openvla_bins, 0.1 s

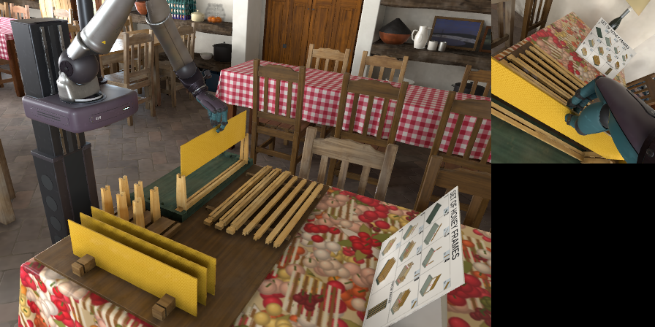R -100 -128 1365, 1 90 43, 89 19 -41, 0, tips 15 39 124, 23 53 125, 6 53 125, -10 43 56, -22 42 51. Base. Camera 1526, 5 -89 -45

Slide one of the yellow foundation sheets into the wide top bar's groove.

128 136 132 128 128 128 0 128 128 128 128 128 128 128 128 128 128 128 128 128 128 128 128 128 128
